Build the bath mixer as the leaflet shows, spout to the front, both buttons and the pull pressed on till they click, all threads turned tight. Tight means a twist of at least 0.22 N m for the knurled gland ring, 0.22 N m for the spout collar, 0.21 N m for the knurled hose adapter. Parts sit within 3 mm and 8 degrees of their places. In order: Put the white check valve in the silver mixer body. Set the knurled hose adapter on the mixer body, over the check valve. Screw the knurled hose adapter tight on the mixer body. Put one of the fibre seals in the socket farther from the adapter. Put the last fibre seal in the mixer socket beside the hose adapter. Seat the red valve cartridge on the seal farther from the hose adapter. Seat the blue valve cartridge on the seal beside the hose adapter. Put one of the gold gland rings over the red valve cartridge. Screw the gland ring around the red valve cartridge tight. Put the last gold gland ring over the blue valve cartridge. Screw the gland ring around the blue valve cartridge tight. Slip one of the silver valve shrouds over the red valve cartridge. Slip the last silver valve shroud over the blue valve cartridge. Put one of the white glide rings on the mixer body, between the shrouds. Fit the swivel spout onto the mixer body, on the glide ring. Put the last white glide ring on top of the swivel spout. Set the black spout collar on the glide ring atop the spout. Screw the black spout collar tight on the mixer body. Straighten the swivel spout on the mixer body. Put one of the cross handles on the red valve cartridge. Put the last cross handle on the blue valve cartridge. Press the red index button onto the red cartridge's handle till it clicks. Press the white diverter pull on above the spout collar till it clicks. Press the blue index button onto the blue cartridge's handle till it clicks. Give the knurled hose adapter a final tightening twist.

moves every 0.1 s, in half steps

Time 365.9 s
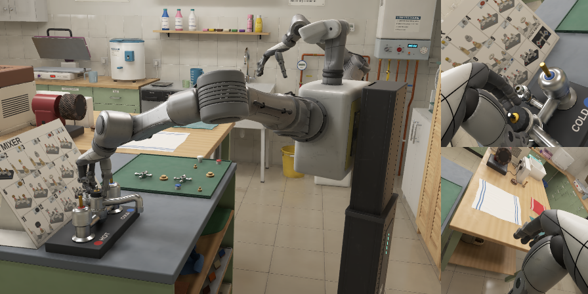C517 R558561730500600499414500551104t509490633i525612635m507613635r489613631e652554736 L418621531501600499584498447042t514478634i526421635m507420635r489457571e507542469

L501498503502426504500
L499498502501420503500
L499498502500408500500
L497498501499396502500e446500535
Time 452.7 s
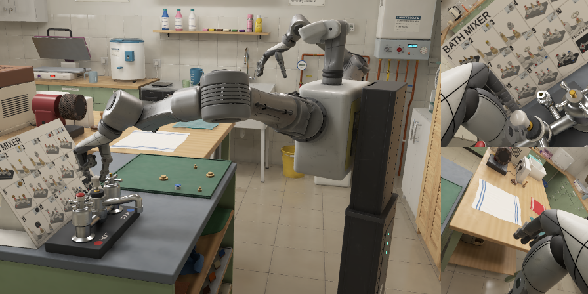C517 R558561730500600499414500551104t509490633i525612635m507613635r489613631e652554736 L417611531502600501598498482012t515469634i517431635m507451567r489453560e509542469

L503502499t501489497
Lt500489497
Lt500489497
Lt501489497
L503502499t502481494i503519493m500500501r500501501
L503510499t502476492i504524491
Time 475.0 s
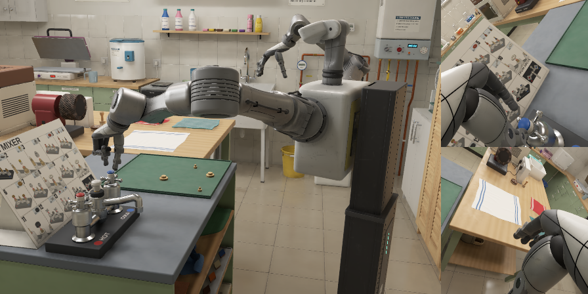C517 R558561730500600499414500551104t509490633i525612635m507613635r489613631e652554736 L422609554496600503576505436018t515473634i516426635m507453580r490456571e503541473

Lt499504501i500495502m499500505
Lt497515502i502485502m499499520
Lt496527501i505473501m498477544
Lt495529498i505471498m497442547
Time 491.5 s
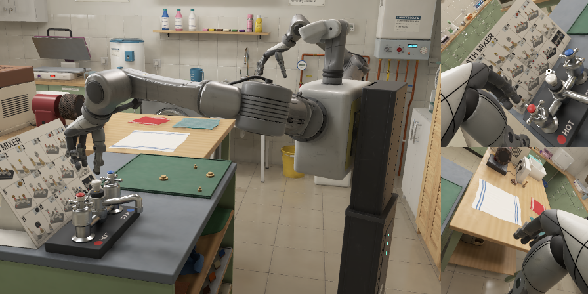C517 R558561730500600499414500551104t509490633i525612635m507613635r489613631e652554736 L424592499500600500580500440049t513482634i526416635m507416636r489456571e528546459

hold
hold
hold
hold
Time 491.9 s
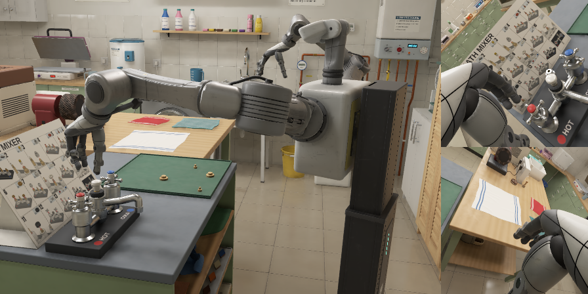C517 R558561730500600499414500551104t509490633i525612635m507613635r489613631e652554736 L424592499500600500580500440049t513482634i526416635m507416636r489456571e528546459

done
